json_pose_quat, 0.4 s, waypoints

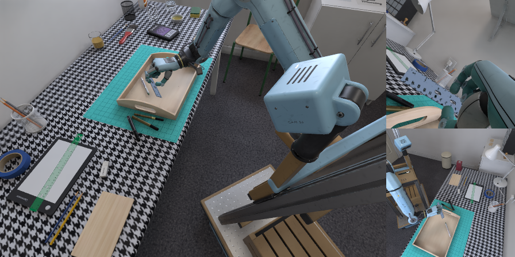R 711 350 138, 2 67 -74, 2 74 67, 12, tips 17 27 107, 18 65 108, 6 45 65, -10 43 57, -22 41 52. Camera 52 497 729, 52 -27 -81, -46 -89 0
{"arm": {"position": [0.711, 0.350, 0.138], "rotation": [0.005, 0.012, 0.932, 0.362], "gripper": 0.012, "thumb": [0.017, 0.027, 0.107], "index": [0.018, 0.065, 0.108], "middle": [0.006, 0.045, 0.065], "ring": [-0.010, 0.043, 0.057], "little": [-0.022, 0.041, 0.052]}}

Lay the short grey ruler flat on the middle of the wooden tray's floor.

{"arm": {"position": [0.810, 0.283, 0.097], "rotation": [0.017, 0.125, 0.985, 0.120], "gripper": 0.000, "thumb": [0.017, 0.030, 0.105], "index": [0.019, 0.060, 0.106], "ring": [-0.010, 0.042, 0.057], "little": [-0.021, 0.041, 0.053]}}
